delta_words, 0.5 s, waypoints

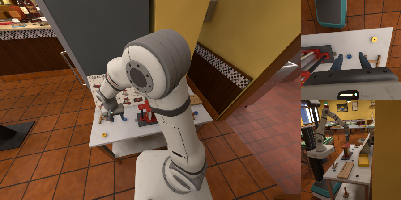R -210 562 338, 1 100 0, -98 1 -22, 50. Base. Camera 721, 0 75 66, 100 0 0

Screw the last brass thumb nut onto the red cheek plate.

R left 95 down 38 near 39 ccw 35 B500500500
